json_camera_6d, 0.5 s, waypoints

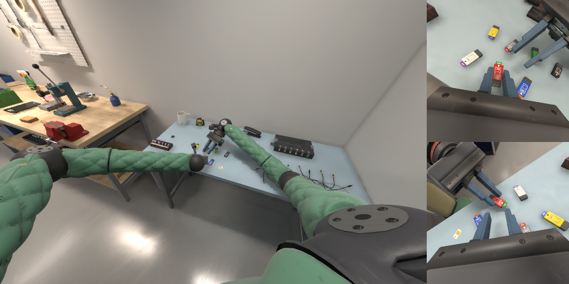R -44 57 923, -59 81 -5, -68 -46 56, 31. L -88 103 896, -1 1 100, 100 -1 1, 21. Camera 682, 0 -78 -63
{"right": {"position": [-0.044, 0.057, 0.923], "rotation": [-0.435, -0.363, -0.824, -0.683, -0.464, 0.564], "gripper": 0.031}, "left": {"position": [-0.088, 0.103, 0.896], "rotation": [-0.011, -1.000, 0.011, 1.000, -0.011, 0.015], "gripper": 0.021}}

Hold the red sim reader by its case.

{"right": {"position": [-0.043, 0.057, 0.923], "rotation": [-0.434, -0.363, -0.824, -0.683, -0.465, 0.564], "gripper": 0.031}, "left": {"position": [-0.089, 0.103, 0.896], "rotation": [0.229, -0.973, -0.021, 0.932, 0.226, -0.285], "gripper": 0.000}}
